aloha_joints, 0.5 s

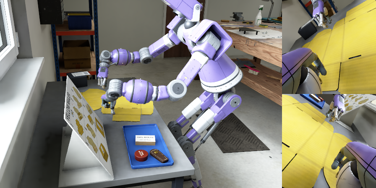R joints 72 28 -26 65 78 -79 -68, 589 -175 16, 3 12 -99, 26 96 12, 28, tips 16 17 107, 16 77 108, 6 44 75, -10 40 66. L joints 71 26 -24 66 75 -79 -67, 588 162 16, 3 -12 -99, -26 96 -12, 28, tips 16 -17 107, 16 -77 107, 6 -43 74, -10 -40 66. Torso joints 360. Base. Camera 703 1444 655, -20 -90 -39, -98 21 2
[1.246, 0.458, -0.427, 1.161, 1.316, -1.380, -1.164, 0.29, 0.016, -0.017, 0.107, 0.016, -0.077, 0.107, 0.006, -0.043, 0.074, -0.010, -0.040, 0.066, 1.260, 0.491, -0.449, 1.139, 1.361, -1.372, -1.188, 0.29, 0.016, 0.017, 0.107, 0.016, 0.077, 0.108, 0.006, 0.044, 0.075, -0.010, 0.040, 0.066, 0.360, 0.000, 0.000, 0.000]

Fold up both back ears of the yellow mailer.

[1.327, 0.408, -0.459, 1.022, 1.336, -1.430, -1.293, 0.29, 0.016, -0.017, 0.106, 0.016, -0.077, 0.107, 0.006, -0.043, 0.074, -0.010, -0.040, 0.066, 1.111, 0.571, -0.404, 1.374, 1.332, -1.306, -1.014, 0.29, 0.016, 0.017, 0.106, 0.016, 0.077, 0.108, 0.005, 0.044, 0.074, -0.010, 0.040, 0.065, 0.360, 0.000, 0.000, 0.000]
